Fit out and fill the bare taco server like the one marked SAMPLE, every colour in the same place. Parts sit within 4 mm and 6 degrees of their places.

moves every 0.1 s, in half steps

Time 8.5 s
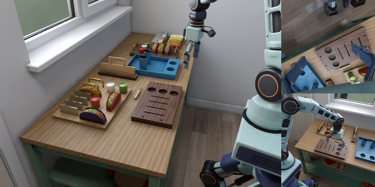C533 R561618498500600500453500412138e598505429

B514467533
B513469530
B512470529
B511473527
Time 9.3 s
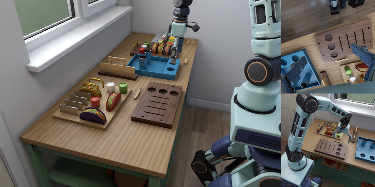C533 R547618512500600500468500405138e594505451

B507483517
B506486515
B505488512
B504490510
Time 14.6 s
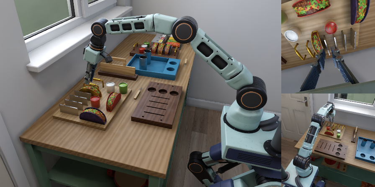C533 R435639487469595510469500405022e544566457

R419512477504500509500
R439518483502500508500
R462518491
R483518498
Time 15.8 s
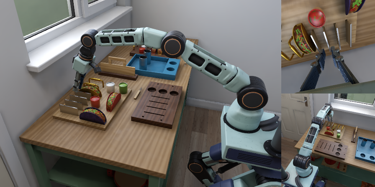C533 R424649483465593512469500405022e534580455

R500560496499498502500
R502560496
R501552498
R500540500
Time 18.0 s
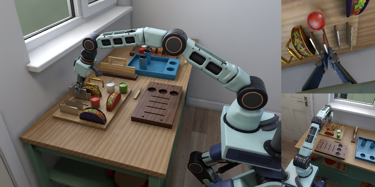C533 R425649483464593511470500405004e536576455

R567426493
R592450490
R605472490
R609484488e590418493
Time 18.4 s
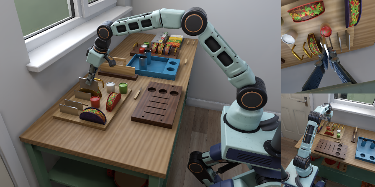C533 R443637481463592511470499405004e553554452

R608496489
R609500488499498497500
R610504486
R607508487
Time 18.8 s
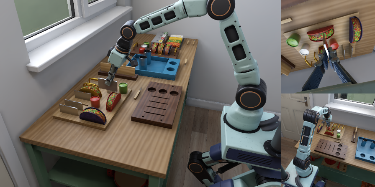C533 R467636478463592511470500405004e572540449

R608510489
R608508489
R606510489499498497500
R609512488
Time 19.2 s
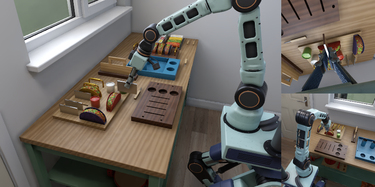C533 R491639476463592511471500404004e590533442

R606516489
R603522489
R600532490
R592538490499498497500
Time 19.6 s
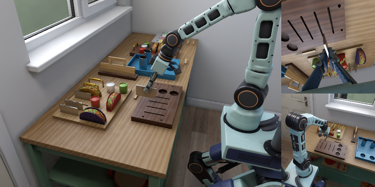C533 R513643474463592511471500404004e604530434

R570546492
R543548496499500497500
R522542498
R507526499
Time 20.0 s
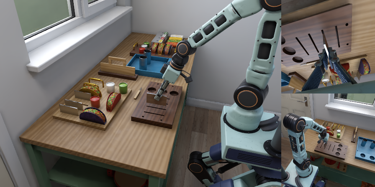C533 R524653473464593510471500404004e606529433

R503512499
hold
hold
hold
R499500502
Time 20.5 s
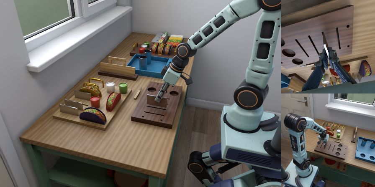C533 R525655473465593510471500404004e605530434

R499502506
R499504506
R501508503
R500510500
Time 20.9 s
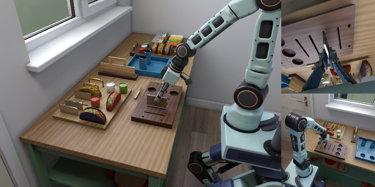C533 R524656474465593510472500404004e604530435

R500510500
R500510500
R500512500
R500512500
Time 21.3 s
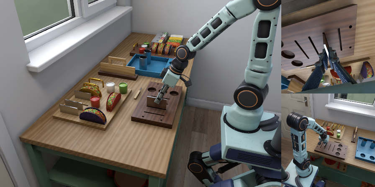C533 R524658474464593510472500404004e602530436

R501510498
R501510498
R500512500
R500512500
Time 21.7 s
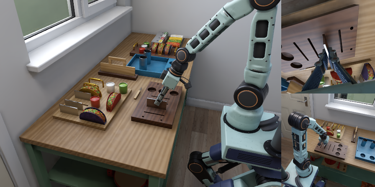C533 R524661474464593510471500404004e600530438

R500510500
R500508500
R500506500
R500504500500500500511
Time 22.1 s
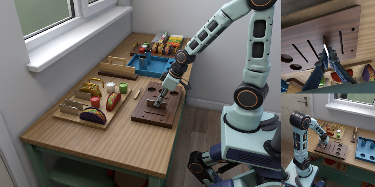C533 R524663474464593510471500404004e599531439

hold
hold
hold
hold
hold
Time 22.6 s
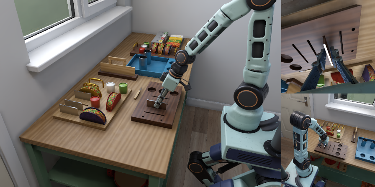C533 R524663474465593510471500404017e599531439

R500488500
R500474500
R496456500
R487444500
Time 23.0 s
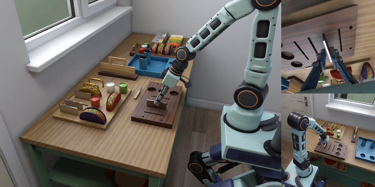C533 R524658474464593510472500404017e603530436

R457448495
R427460493500500500505
R405474490500500500500
R399482489
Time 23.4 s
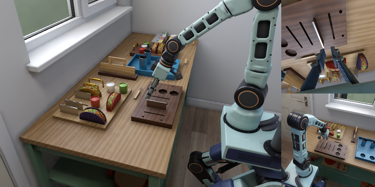C533 R510648472465593510471500404022e599530437

R397490488501502503500
R395492489
R395492489
R395494489501500503500
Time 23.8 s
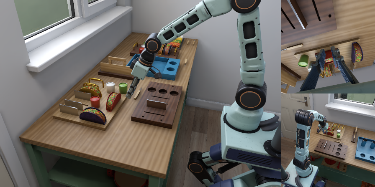C533 R487646469465593511470500404022e584534443

R399496489
R397494488
R397494488500500504500
R395494489
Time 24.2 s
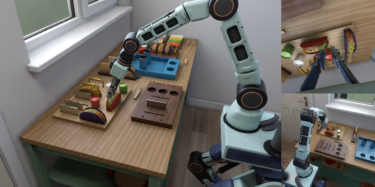C533 R465645467464593511470500404022e568542445

R395494489
R397494488501500503500
R397494488
R396496490503502504500
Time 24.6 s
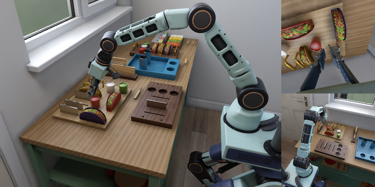C533 R443644464463592511470500405022e552553446

R396502490
R402506488
R420514493500500504500
R438520494
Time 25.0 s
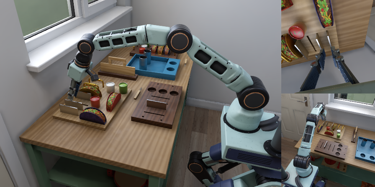C533 R422646462463592512469500405022e535573444

R463518496
R483516498
R493510501
R497502501
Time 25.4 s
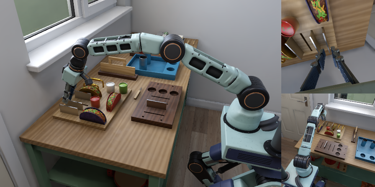C533 R417650461462592512469500405022e531580444

hold
hold
R500510500
R500522500
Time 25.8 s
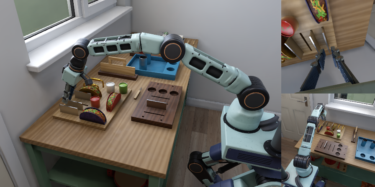C533 R417650461461591512469500405022e531580444

R502538501
R502550501
R502550501
R500544500
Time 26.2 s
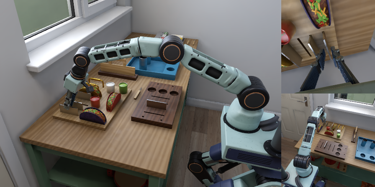C533 R417660461462592512469500405022e531581444

R500528500
R500518500
R500508500
hold
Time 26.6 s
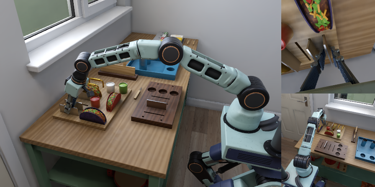C533 R417664461461592512469500405022e530582444

hold
R500500500500500500478
hold
hold
